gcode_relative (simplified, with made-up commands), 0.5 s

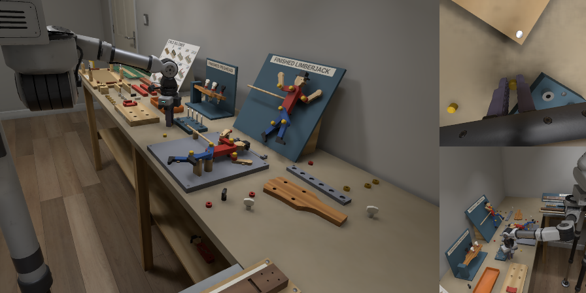R 694 259 14, 0 0 -100, 80 61 0, 13. Base. Camera 122 -712 440, 60 68 -43, 77 -64 5

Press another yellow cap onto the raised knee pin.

G91 G1 X-1.0 Y-4.2 Z34.6 A0.0 B0.0 C0.0 S0.0
